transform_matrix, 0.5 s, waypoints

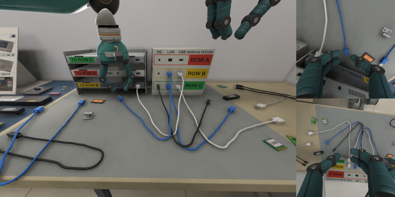R 416 -156 223, 9 1 -100, -15 99 -1, 23, tips 0 -21 145, 12 19 147, -12 19 147. L 532 106 61, 11 1 -99, -41 91 -4, 24, tips 0 21 146, 12 -20 147, -12 -20 146. Base. Head 0 29. Camera 194 0 197, 88 0 -48, 0 -100 0
right matrix: -0.985 -0.150 0.089 0.416 -0.150 0.989 0.007 -0.156 -0.089 -0.006 -0.996 0.223; gripper: 0.023; thumb: 0.000 -0.021 0.145; index: 0.012 0.019 0.147; middle: -0.012 0.019 0.147
left matrix: -0.905 -0.413 0.106 0.532 -0.414 0.910 0.007 0.106 -0.099 -0.038 -0.994 0.061; gripper: 0.024; thumb: 0.000 0.021 0.146; index: 0.012 -0.020 0.147; middle: -0.012 -0.020 0.146
base: 0.000 0.000 0.000
head: 0.001 0.499

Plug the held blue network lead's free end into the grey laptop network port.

right matrix: -0.985 -0.150 0.089 0.416 -0.150 0.989 0.008 -0.156 -0.089 -0.006 -0.996 0.223; thumb: 0.000 -0.020 0.145
left matrix: -0.916 -0.386 0.107 0.530 -0.389 0.921 -0.001 0.105 -0.098 -0.042 -0.994 0.014; gripper: 0.025; thumb: 0.000 0.022 0.146; middle: -0.012 -0.020 0.147
head: -0.001 0.499
